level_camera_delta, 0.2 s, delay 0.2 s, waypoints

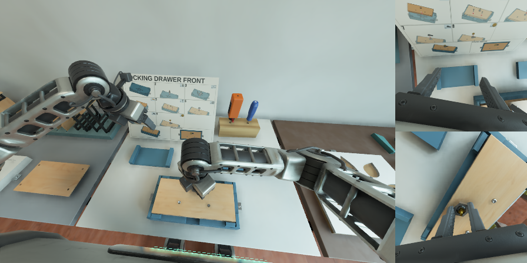R -6 458 148, 0 100 0, 64 0 -77, 27. L -198 336 328, 13 94 32, 93 0 -37, 80. Base. Camera 532, 0 76 65, 100 0 0

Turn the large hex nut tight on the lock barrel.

R500499499500490500512 L501500500499500500500 B500500500
